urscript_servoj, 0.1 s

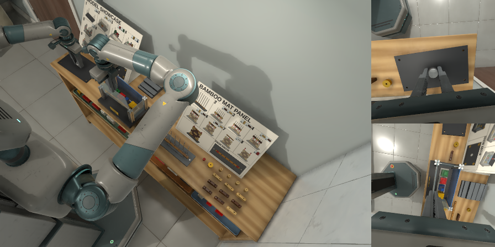R joints 111 11 -95 107 -71 82 12, 484 58 227, 0 2 -100, 99 -16 -1, 2. L joints 80 60 -88 94 -95 84 -151, 607 436 22, -1 0 -100, 10 100 0, 29. Torso joints 630. Base. Camera 73 -467 1141, 42 15 -89, 50 -86 9
servoj([1.9365, 0.1952, -1.6610, 1.8614, -1.2339, 1.4272, 0.2155]) # right
rq_move(251) # right
servoj([1.3981, 1.0433, -1.5359, 1.6361, -1.6640, 1.4666, -2.6407]) # left
rq_move(197) # left
set_torso([0.630])
set_base([0.000, 0.000, 0.0000])

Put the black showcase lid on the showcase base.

servoj([1.9338, 0.2005, -1.6710, 1.8671, -1.2309, 1.4386, 0.2155]) # right
rq_move(255) # right
servoj([1.4011, 1.0420, -1.5350, 1.6374, -1.6634, 1.4706, -2.6382]) # left
rq_move(207) # left
set_base([0.000, 0.000, 0.0001])
